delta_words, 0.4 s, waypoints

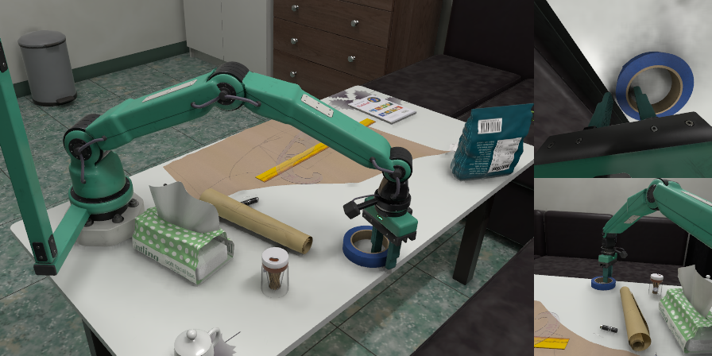R 242 711 843, 0 100 0, -46 0 89, 38. Camera 1230, 0 53 85, 100 0 0

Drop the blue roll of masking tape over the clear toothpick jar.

R right 0 tipaway 0 close 38
